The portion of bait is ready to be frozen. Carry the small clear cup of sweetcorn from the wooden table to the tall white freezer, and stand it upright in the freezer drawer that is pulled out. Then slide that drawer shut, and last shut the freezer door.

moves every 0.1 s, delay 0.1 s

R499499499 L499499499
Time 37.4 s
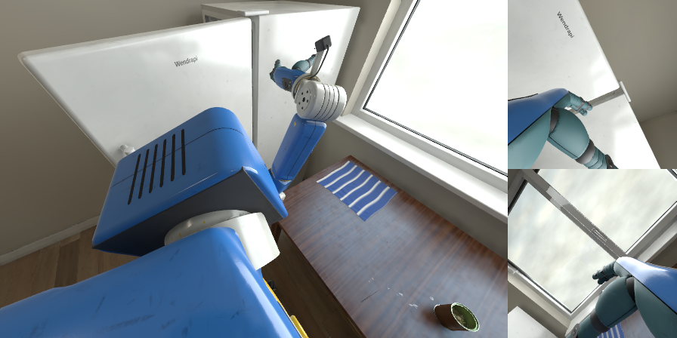C548 R622572248483495598599500517096t515488623i521606624m504606625e559614138 L528537382543484589584469455096t515512623i521394624m504394625e506617321 E567548

E491499
E467497
R499498500 E434495
E399492
E372490
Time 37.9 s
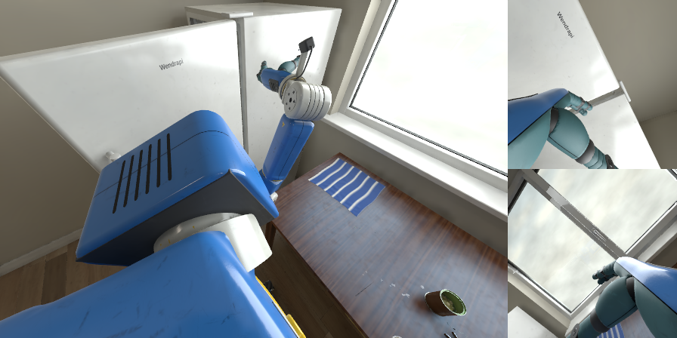C547 R617573266469495595595500531096t515488623i521606624m504606625e572614149 L504537385529484594589469467096t515512623i521394624m504394625e492617322 E558547

E359488
E361488
L499498499 E378490
E409493
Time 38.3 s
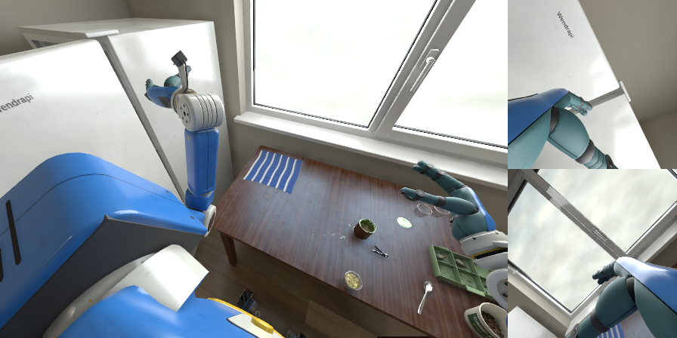C544 R577574323423495564564500577096t515488623i521606624m504606625e602615200 L418538364474484595593469520096t515512623i521394624m504394625e442618304 E526544

E446496
hold
hold
hold
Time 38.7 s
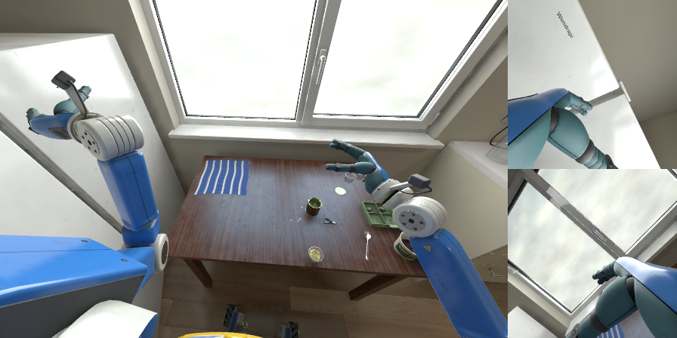C543 R551574340410495543543500590096t515488623i521606624m504606625e605616226 L387539341452484586585469542096t515512623i521394624m504394625e425618288 E512543

hold
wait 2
B500500498
B500500489
B500500473
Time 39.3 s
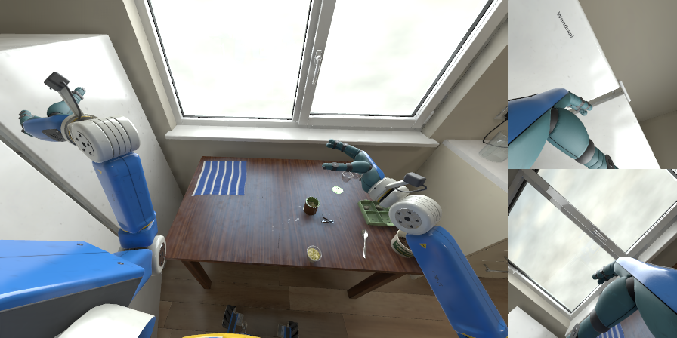C543 R551574340410495542542500591096t515488623i521606624m504606625e605616226 L387539340451484586585469542096t515512623i521394624m504394625e425618288 E512543

B500500456
B500500442
R502499498 B500500432
B500500428
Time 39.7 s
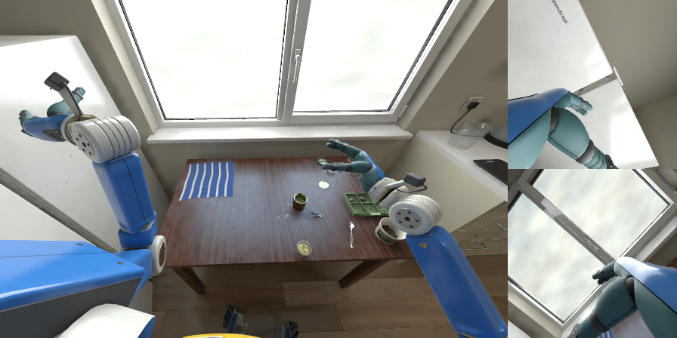C543 R551574340410495542543500591096t515488623i521606624m504606625e606616223 L387539340451484586585469542096t515512623i521394624m504394625e427618289 E512543

B500500429
B500500437
B500500447
B500500461
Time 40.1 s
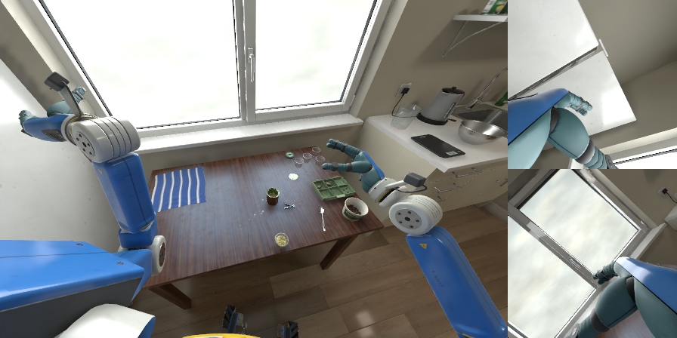C543 R551574340410495542542500591096t515488623i521606624m504606625e604616224 L386539340451484586585469543096t515512623i521394624m504394625e425618289 E512543

B500500478
hold
hold
B500500500
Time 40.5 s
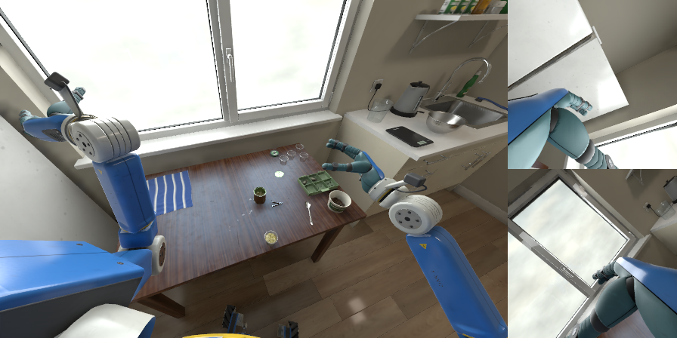C543 R551574340410495542542500591096t515488623i521606624m504606625e604616226 L386539340451484586585469543096t515512623i521394624m504394625e424618288 E512543

hold
R499497498499499503500
R498494497499498507500e500500500
R496490495498497513500e501499500
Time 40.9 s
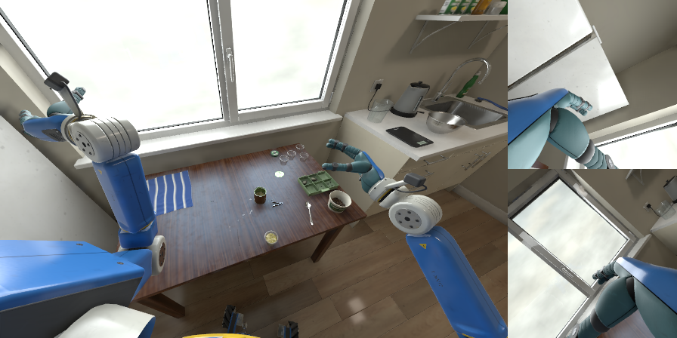C543 R550574340409493542542502591096t515488623i521606624m504606625e605616226 L386539340451484586585469543096t515512623i521394624m504394625e424618288 E512543

R494487494496495518500e501499500
R494484492494494523500e501500500
R494481492493492528500e500500501
R496479491491491532500e501500500
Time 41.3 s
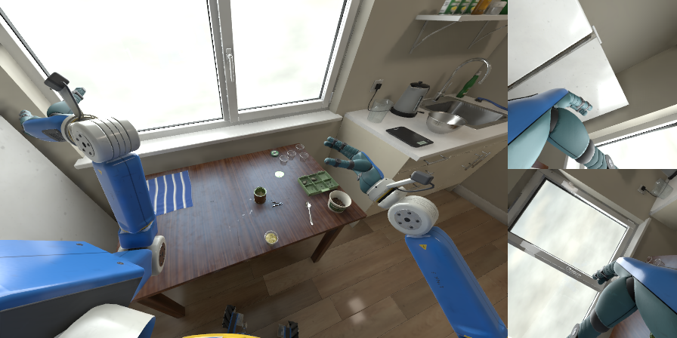C543 R549568337411472537533517593096t515488623i521606624m504606625e605616226 L387539340451484586585469542096t515512623i521394624m504394625e424618288 E512543

R498477491489489537500e500499500
R500476491487487541500e501499500
R503477492485485546500e501499500
R506479493483483550500e501499500
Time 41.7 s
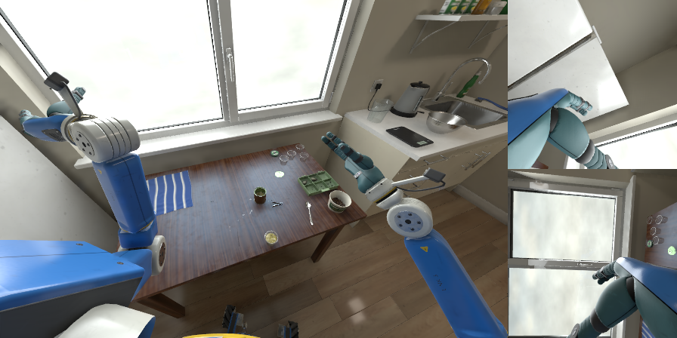C543 R549558334430436531503541591096t515488623i521606624m504606625e605615226 L386539340451484586585469543096t515512623i521394624m504394625e424618288 E512543

R509482496481482552500e501499500
R512487498479481554500
R514492501477479557500
R514498503475477560500
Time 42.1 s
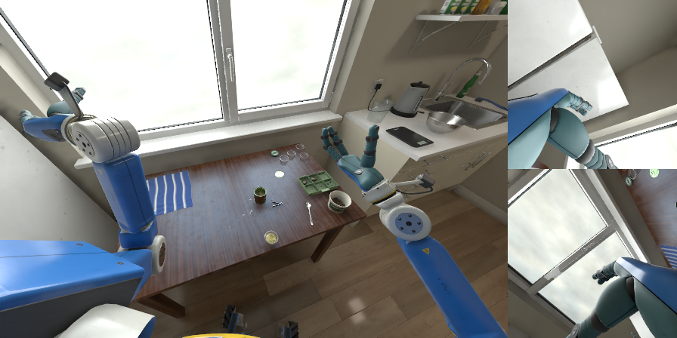C543 R555551334479411541448546572096t515488623i521606624m504606625e605615225 L387539340451484586585469542096t515512623i521394624m504394625e424618288 E512543

R513505505474476561500e502499500
R512512507473477562500e504497500
R509519508473477563500e502498500
R505525508472477565500e501499500
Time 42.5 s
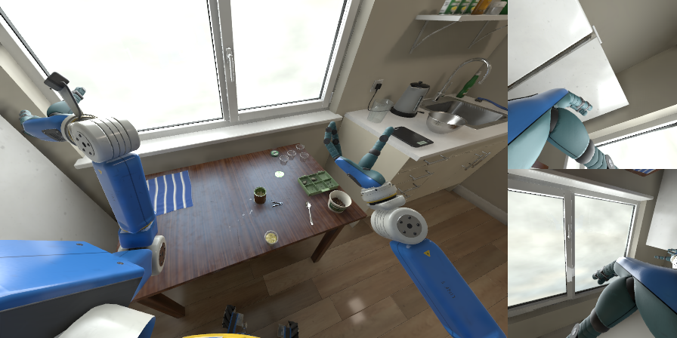C543 R562555338529437572408501539096t515488623i521606624m504606625e606615225 L387539340451484586585469542096t515512623i521394624m504394625e424618288 E512543

R500530507472479564500e501499499
R495534504472481563500e501499499
R491536502472483563500e501499499
R487537499472485562500e501499499
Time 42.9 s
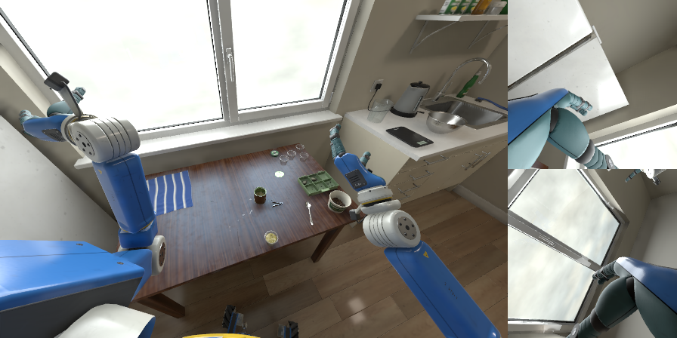C543 R562571341534500594428436526096t515488623i521606624m504606625e606615224 L387539340451484586585469542096t515512623i521394624m504394625e424618288 E512543

R484537496472488560500e501499500
R481536493472491557500e501499500
R480535491472493554500e502499500
R479533488472495551500e502498500
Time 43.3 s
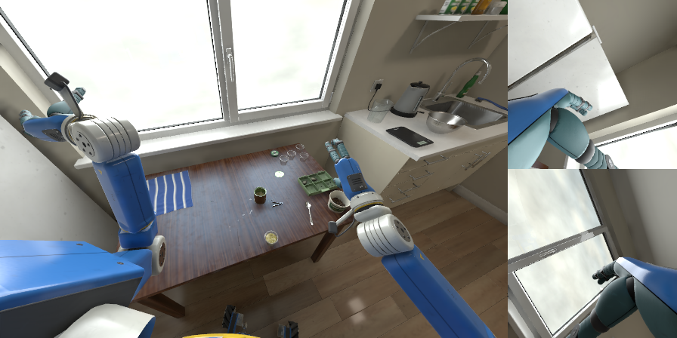C543 R554588340498550586487414549096t515488623i521606624m504606625e606615224 L387539340451484586585469542096t515512623i521394624m504394625e424618288 E512543

R480530486473498546500e502499500
R481527485474500541500e501499500
R482525484475501537500e501498500
R483523484476502533500e501498500
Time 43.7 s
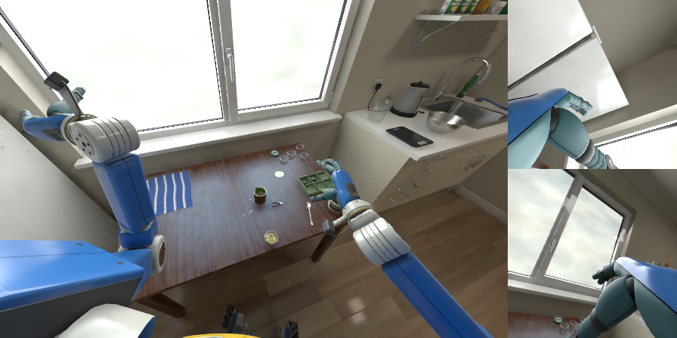C543 R545600334459564565531443576096t515488623i521606624m504606625e606614223 L387539340451484586585469542096t515512623i521394624m504394625e424618288 E512543

R484519484479503528500e501499501
R486515485481504524500e501499501
R489512487484503519500e501499501
R491510489487503515500e501499501
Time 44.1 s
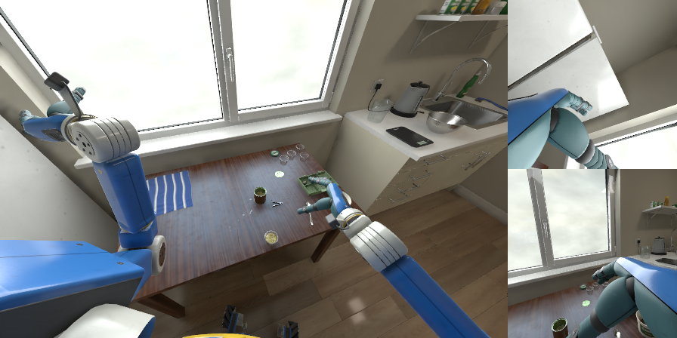C543 R538608328437561549549482585096t515488623i521606624m504606625e607614223 L387539340451484586585469542096t515512623i521394624m504394625e424618288 E512543

R494507491490502511500e501499501
R496504494493501507500e501499501
R498501497e500499501
Re500500501
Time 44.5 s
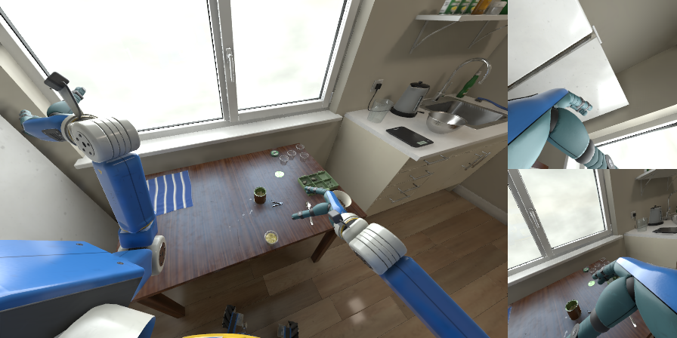C543 R535611325430557543552500585096t515488623i521606624m504606625e607614223 L387539340451484586585469542096t515512623i521394624m504394625e424618288 E512543

R500499499500500500500
hold
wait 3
R500498498
R500497498
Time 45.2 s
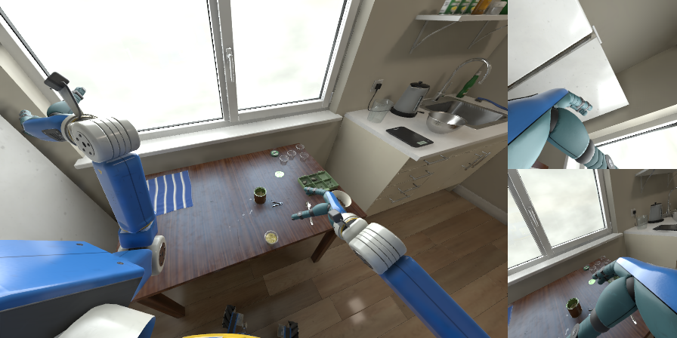C543 R535611325430557543552500585096t515488623i521606624m504606625e607614223 L387539340451484586585469542096t515512623i521394624m504394625e424618288 E512543

hold
hold
hold
Rt500505501i500495501m500494500 L505499504498502502500
Rt500512501i500488501m500488500 L510499511496505504500
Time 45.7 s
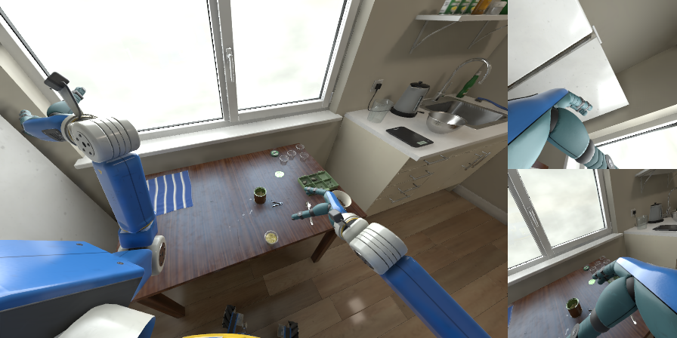C543 R535611325430557543552500585096t515489623i521604625m504605625e607614223 L387539341452485586586470542096t515512623i521394624m504394625e424618288 E512543

Ri500486501m500488500 L516501519493509507500
Rt500513500i500489500m500488500 L520503525491511509500e493502494
Rt500512500i500489500m500488500 L523505528490513511500
Rt500513500i500489500m500488500 L524507528490514512500
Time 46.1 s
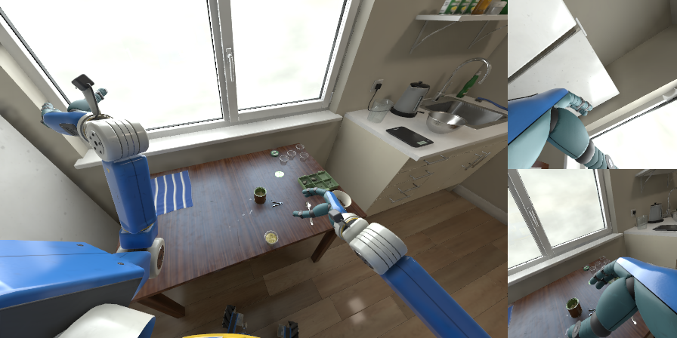C543 R535611325430557543552500585068t515505624i521588626m504589625e607614223 L395540350466490593593485533096t515512623i521394624m504394625e422619286 E512543

Rt500513500i500489500m500488500 L526510528489515512500
Rt500511500i500489500m500488500 L529512528489514511500e491502492
Rt500510500i500488500m500488500 L530514526489514511500e490501493
Rt500509500i500487500m500488500 L531516526490515511500e489501492
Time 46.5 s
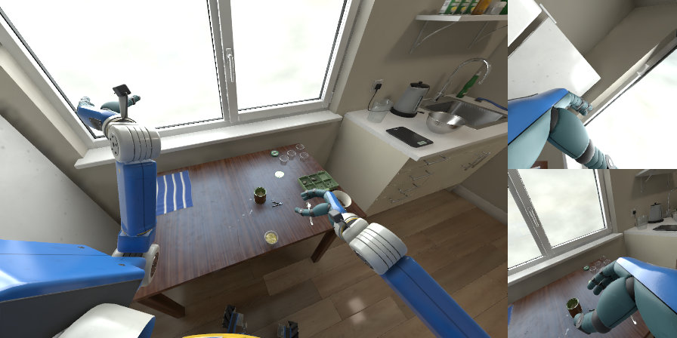C543 R535611325430557543552500585040t515519624i521573626m504574625e607614223 L407546362485500599599503515096t515512623i521394624m504394625e419620283 E512543

Rt500509500i500487500m500488500 L531518524490516511500
Rt500510500i500488500m500488500 L532520522490516511500
Rt500510500i500493500m500494500 L533523520489515511500
Rt500510500i500495500m500494500 L534525518490515511500
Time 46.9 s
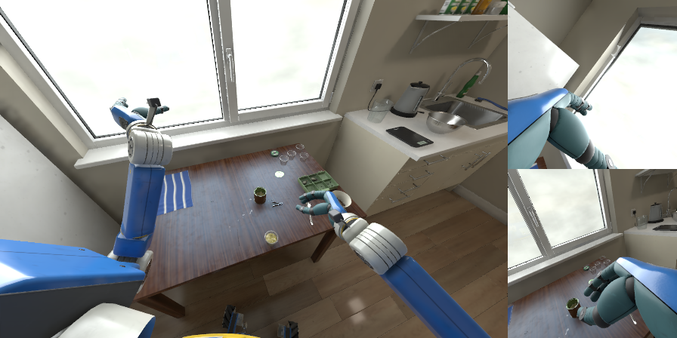C543 R535611325430557543552500585014t515530625i521559626m504560626e607614223 L420555371504514599598519493096t515512623i521394624m504394625e416620280 E512543

Rt501507498i500493498m500496499 L535526517490516510500e489499493
Rt500503500i500499500m500498500 L535528515490517510500e487499492
Ri500501500 L536531512490517510500e487498492
L536534510491517509500e489499492
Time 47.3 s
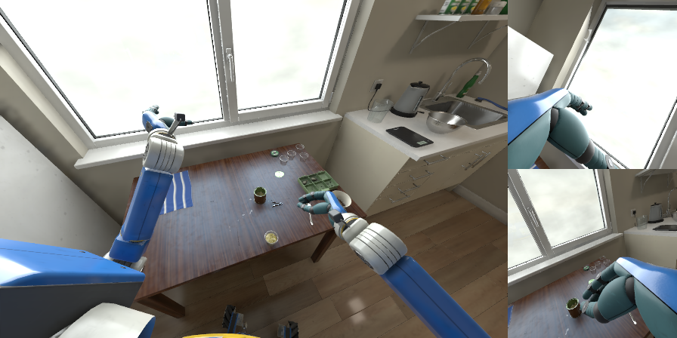C543 R535611325430557543552500585005t515536624i521556626m504557625e607614223 L435567378523529593590530469096t515512623i521394624m504394625e412620277 E512543

L537535507491517509500
L537537505491517509500
L537539501491517508500
L537542499491518508500e488497492
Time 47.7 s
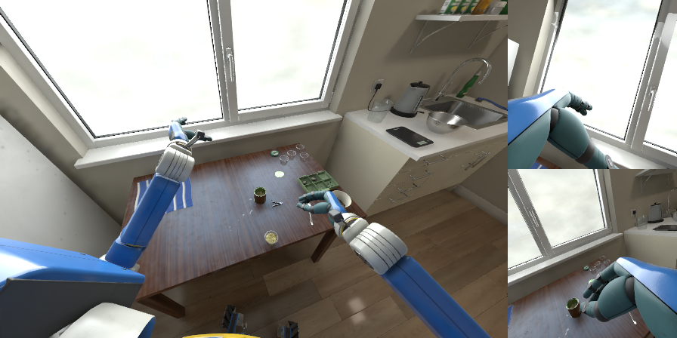C543 R535611325430557543552500585006t515536625i521557626m504557626e607614223 L450582380538543582577535446096t515512623i521394624m504394625e409620273 E512543

L536542495491518507500e487496493
L535543492491518507500e487495493
L534545489491518505500e490497492
L534544487491518505500e489496494
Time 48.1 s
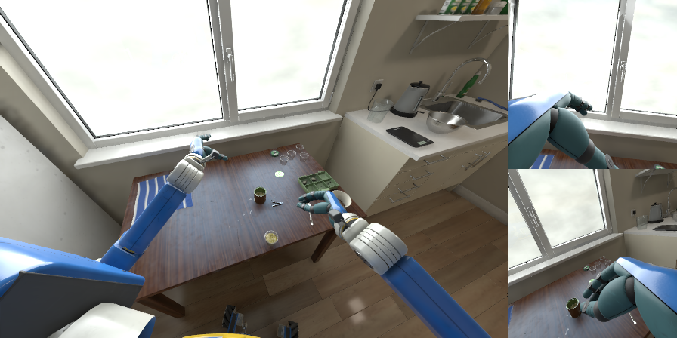C543 R535611325430557543552500585006t515536625i521557626m504557626e607614223 L465601377552556565558533425096t515512623i521394624m504394625e405619270 E512543

L532545483491518504500e490497493
L531544480492517503500e490496494
L530545476492517502500
L528545474492517502500
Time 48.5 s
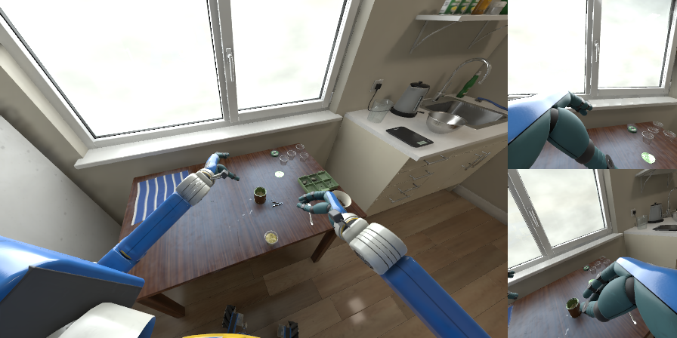C543 R535611325430557543552500585006t515536625i521557626m504557626e607614223 L478619369561565545537526411096t515512623i521394624m504394625e401618267 E512543

L526545471492516501500
L525544469492516500500
L523543466492515499500e491496494
L521543464492514498500e490495495
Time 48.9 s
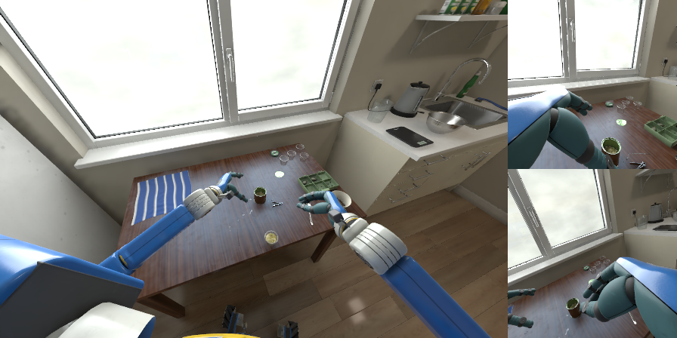C543 R535611325430557543552500585006t515536625i521557626m504557626e607614223 L488637357568569523517516403096t515512623i521394624m504394625e398617264 E512543

L519541462492513497500
L517540460492513497500
L514537460493512497500
L512534462493510497500
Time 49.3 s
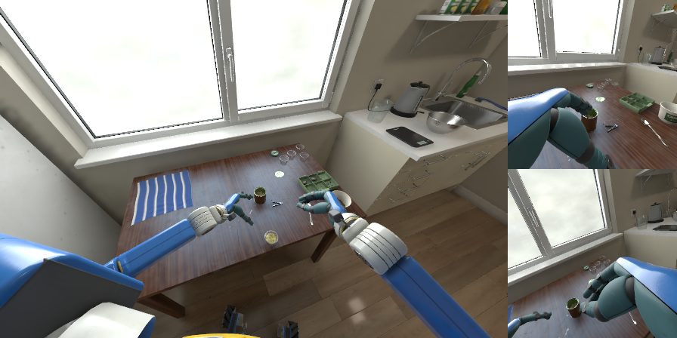C543 R535611325430557543552500585006t515536625i521557626m504557626e607614223 L495654341573568504500506400096t515512623i521394624m504394625e395616262 E512543

L508525470494507497500
L505517478496504498500
L502508488498502499500
hold
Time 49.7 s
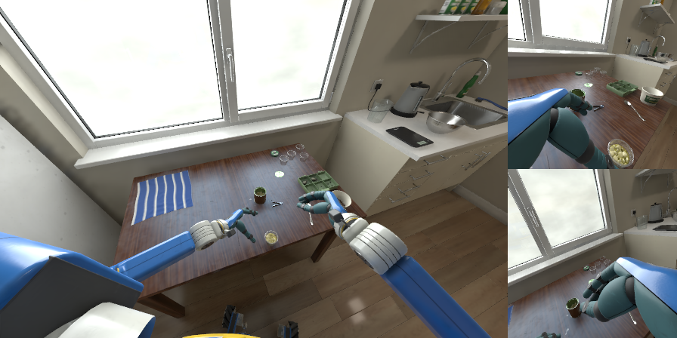C543 R535611325430557543552500585006t515536625i521557626m504557626e607614223 L497662331575566495494500400096t515512623i521394624m504394625e394616259 E512543

hold
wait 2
L500498499
L500497499
hold
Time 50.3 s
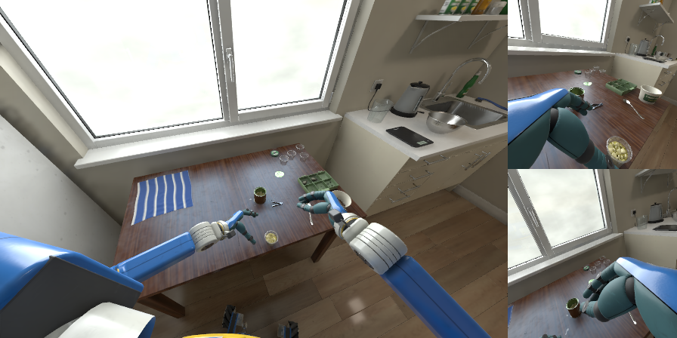C543 R535611325430557543552500585006t515536625i521557626m504557626e607614223 L497662331575566495493500400096t515512623i521394624m504394625e394616260 E512543

L500498499
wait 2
L506507499t500489501i500511501m500512500
L512518499
L519529499t500491501i500511500m500512500
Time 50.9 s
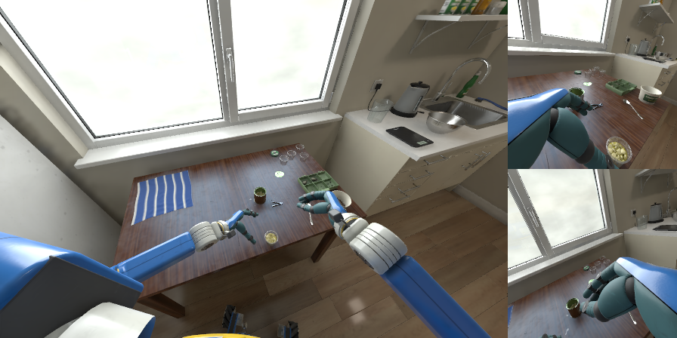C543 R535611325430557543552500585006t515536625i521557626m504557626e607614224 L499663331575566495493500400091t515506624i521401626m504400625e397618260 E512543

L522535499t500495500i500504500m500505500
L524536499m500501500
L522531498t500489501i500506501m500503500
L519523499t500497500i500502500m500501500
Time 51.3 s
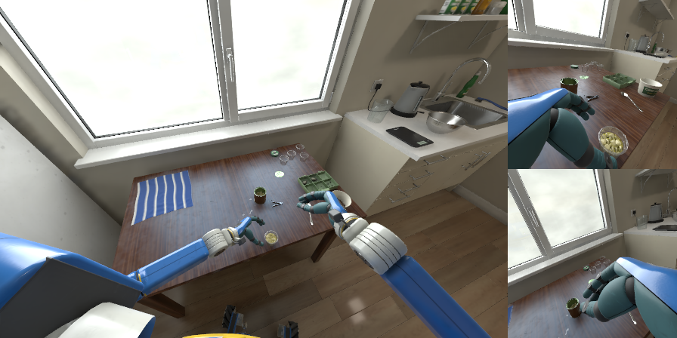C543 R535611325430557543552500585006t515536625i521557626m504557626e607614223 L507677331575566495493500400076t515499624i521408626m504407625e408625259 E512543

L517518498t500492500i500506500m500504500
L514514499t500504499i500498499m500499500
L512511498m500499500
L507506499i500496500m500499500
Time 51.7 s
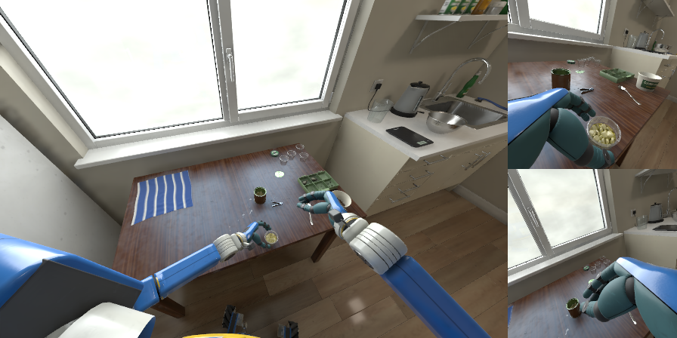C543 R535611325430557543552500585006t515536625i521557626m504557626e607614223 L514684331575566495493500400069t515494625i521411625m504409625e415628259 E512543

Lt500502500
L500499499
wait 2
Lt500494500i500504500m500505500
hold
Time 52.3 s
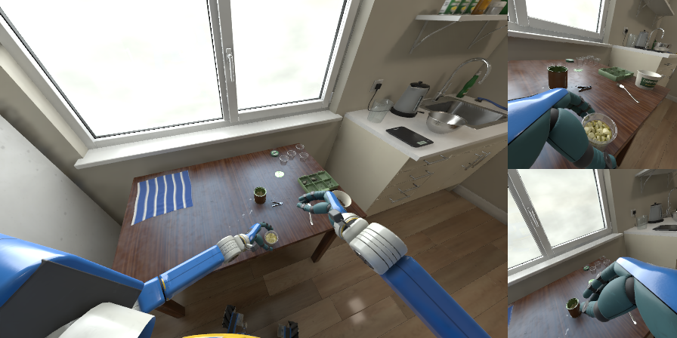C543 R535611325430557543552500585006t515536625i521557626m504557626e607614223 L515686331575566495493500400074t515498624i521409626m504409625e416629259 E512543

Li500504500m500505500
Lt500495500i500504500m500505500
Lt500495500i500504500m500505500
Li500504500m500505500
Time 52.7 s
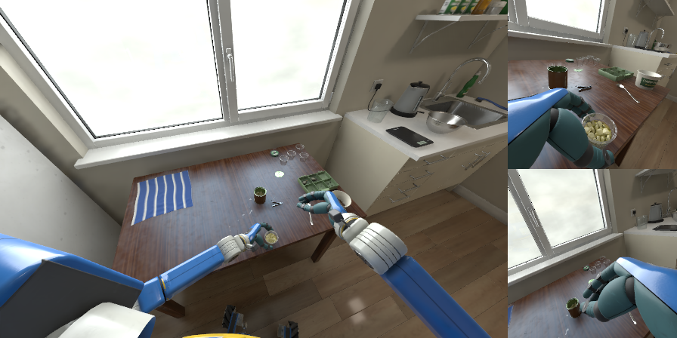C543 R535611325430557543552500585006t515536625i521557626m504557626e607614223 L515686331575566495493500400061t515491624i521414626m504416625e416629259 E512543

Lt500496500i500505500m500505500
Lt500496500m500505500
Lt500496500i500505500m500505500
Lt500496500i500505500m500505500
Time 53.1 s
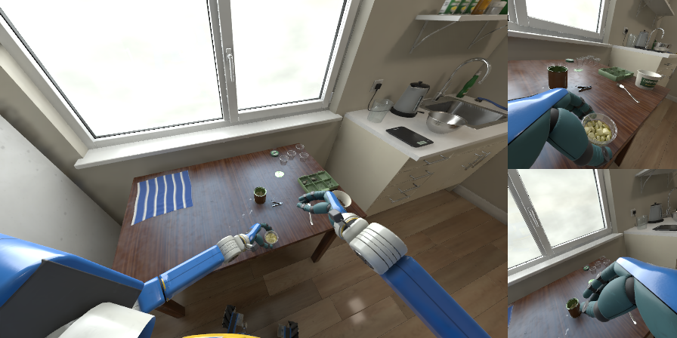C543 R535611325430557543552500585006t515536625i521557626m504557626e607614223 L515686331575566495493500400050t515486624i521419626m504422625e416629259 E512543

Lt500496500i500505500m500505500
Lt500501500i500501500m500501500
Lt500496499i500502499m500501499
Lt500491499i500504499m500502499
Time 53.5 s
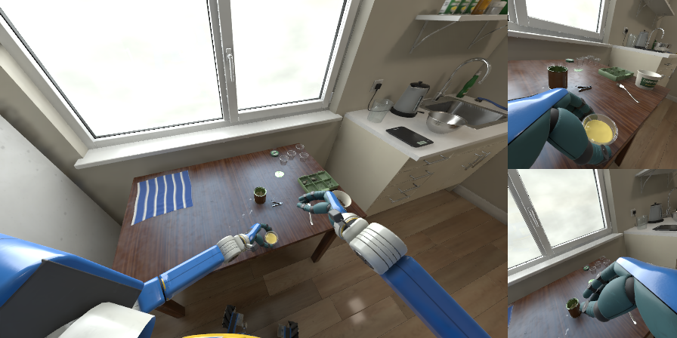C543 R535611325430557543552500585006t515536625i521557626m504557626e607614223 L515686331575566495493500400047t515485624i521423626m504425626e416629259 E512543

L500494499
L500487499i500505500m500503500
L499476500
L497466500501499500500m500504499e488495501
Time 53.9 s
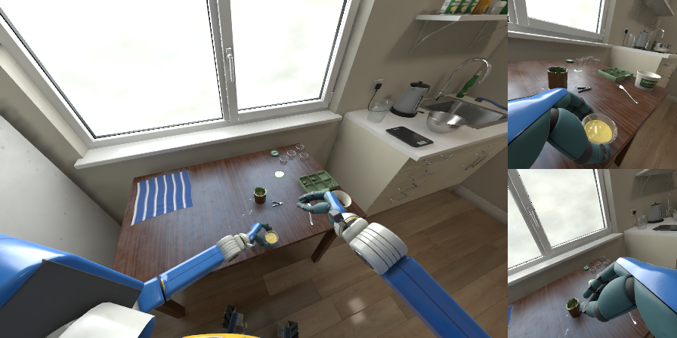C543 R535611325430557543552500585006t515536625i521557626m504557626e607614223 L515683330575566495493500400044t515483624i521423625m504425625e415628258 E512543

L495459501501498500500i500505499e487495498
L493455501500496499500e489497494
L490453502500493499500t501492499i500506499e493499488
L486449503500490500500
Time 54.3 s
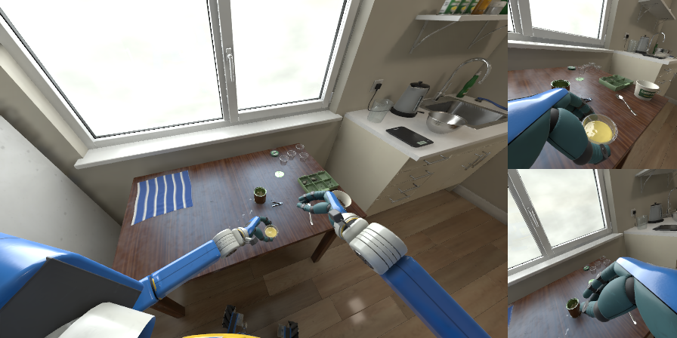C543 R535611325430557543552500585006t515536625i521557626m504557626e607614223 L513667331576565498497500400043t515483624i521424625m504426625e411627256 E512543

L483448504500487500500
L479448504500485500500
L477450505500484500500
L476449506501482500500e511506486
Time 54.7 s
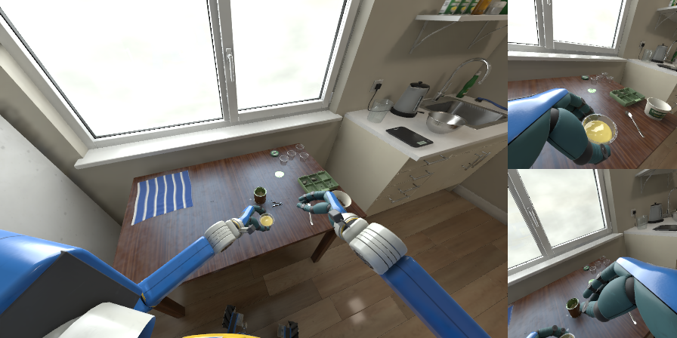C543 R535611325430557543552500585006t515536625i521557626m504557626e607614223 L506648334575566511515500401043t515483624i521424625m504426625e412629248 E512543

L476450506501482500500
L476450506500482500500
L478454505500484500500
L482460505500486500500
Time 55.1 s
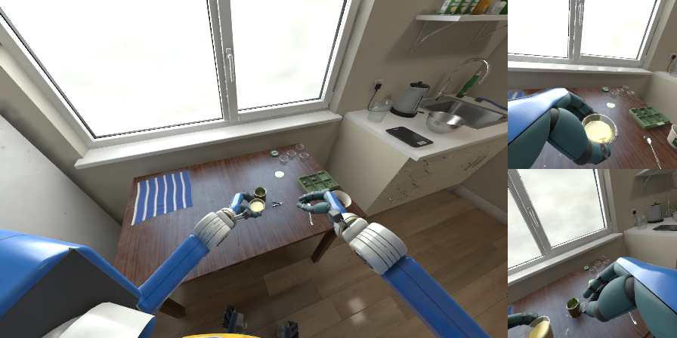C543 R535611325430557543552500585006t515536625i521557626m504557626e607614223 L496629337570566529538500408043t515483624i521424625m504426625e418631246 E512543

L486468503500489500500e514504509
L490476503500492500500e510502510
L493486501501495500500e505501506
hold
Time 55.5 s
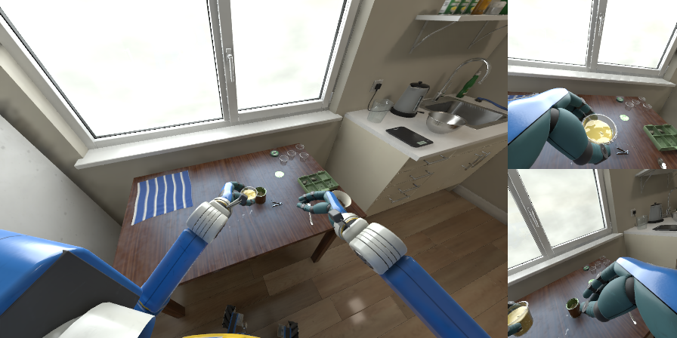C543 R535611325430557543552500585006t515536625i521557626m504557626e607614223 L491618339565566538551500414043t515483624i521424625m504426625e422632249 E512543

hold
hold
hold
hold
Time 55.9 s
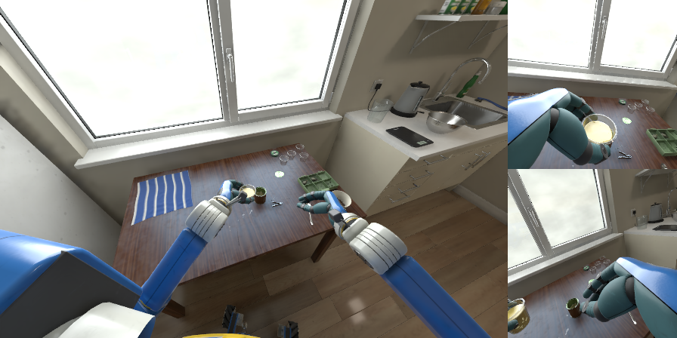C543 R535611325430557543552500585006t515536625i521557626m504557626e607614224 L491617339565565540552501414043t515483624i521424625m504426625e422632249 E512543

hold
hold
hold
hold
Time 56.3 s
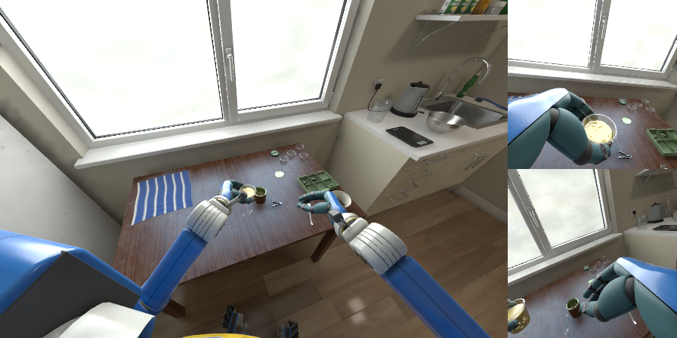C543 R535611325430557543552500585006t515536625i521557626m504557626e607614223 L491617339565565539552501414043t515483624i521424625m504426625e422632249 E512543

hold
hold
hold
hold
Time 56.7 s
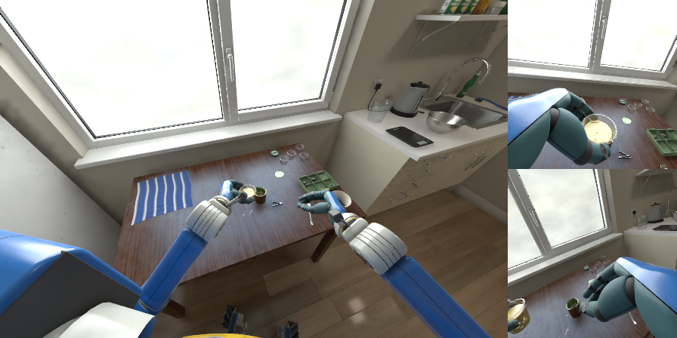C543 R535611325430557543552500585006t515536625i521557626m504557626e607614223 L491617339565565539552501414043t515483624i521424625m504426625e422632249 E512543

hold
hold
hold
hold
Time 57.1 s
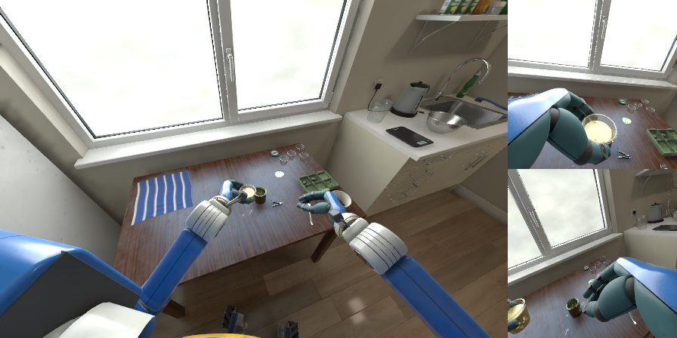C543 R535611325430557543552500585006t515536625i521557626m504557626e607614223 L491617339565565539552501414043t515483624i521424625m504426625e422632249 E512543

hold
Re496503499
Re484513495
Re472523491
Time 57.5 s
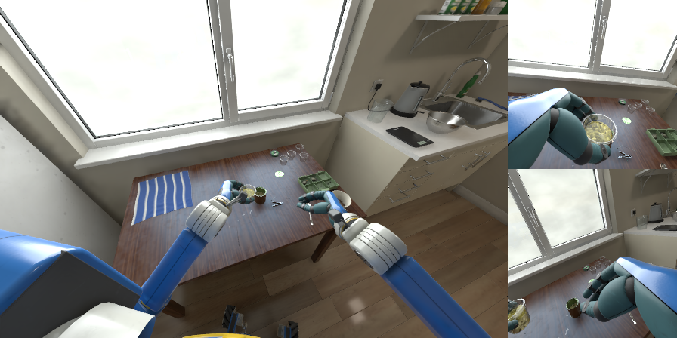C543 R535611325430557543552500585006t515536625i521557626m504557626e605616223 L491617339565565539552501414043t515483624i521424625m504426625e422632249 E512543

Re463527489
Re460526490
Re457524491
Re455522492
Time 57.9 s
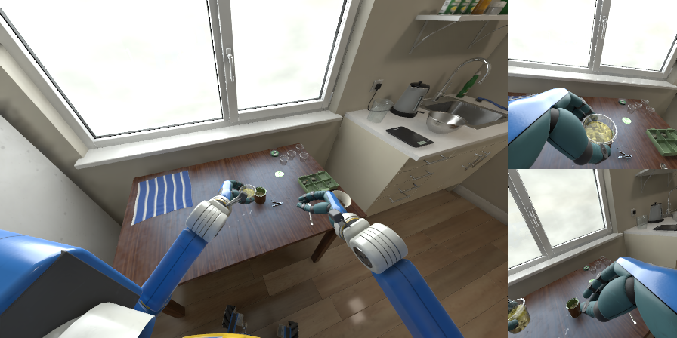C543 R535611325430557543552500585006t515536625i521557626m504557626e590626219 L491617339565565540552501414043t515483624i521424625m504426625e422632249 E512543

Re455519494
Re468512496
hold
hold
